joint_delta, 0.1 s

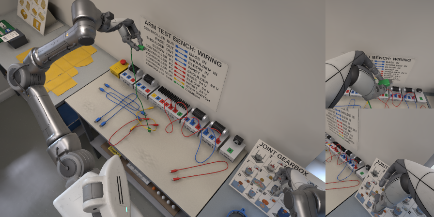R joints 102 99 -91 120 117 -47 22, 562 -331 1123, -13 32 -94, 93 37 0, 10, tips 17 32 122, 18 70 124, 7 47 81, -11 43 71. L joints 124 99 -72 109 110 -80 79, 527 341 1422, 17 -56 -81, -94 -35 4, 3, tips 16 -37 134, 18 -64 135, 7 -49 68, -11 -46 60. Torso joints 679. Base. Camera 11 -271 2058, 45 42 -79, 68 -73 0

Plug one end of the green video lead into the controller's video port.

R500500500500500500500499t500500500i500500500m500500499r500500500 L500500500500500500500497t501485495i502515495m500500500r500500500 B500500500
